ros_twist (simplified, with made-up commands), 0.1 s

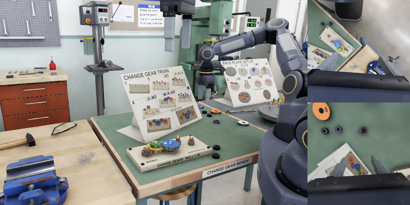R 452 -378 130, 0 1 -100, -65 76 1, 66. L 402 192 418, 0 0 -100, 0 100 0, 110. Base. Camera 206 764 449, 40 -87 -29, -91 -42 1

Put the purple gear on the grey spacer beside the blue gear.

right_twist: {linear: {x: 0.015, y: -0.232, z: -0.037}, angular: {x: 0.00, y: 0.00, z: 0.00}}
right_gripper: {position: 0.066}
left_twist: {linear: {x: 0.000, y: 0.000, z: 0.000}, angular: {x: 0.00, y: 0.00, z: 0.00}}
left_gripper: {position: 0.110}
cmd_vel: {linear: {x: 0.000, y: 0.000}, angular: {z: 0.00}}
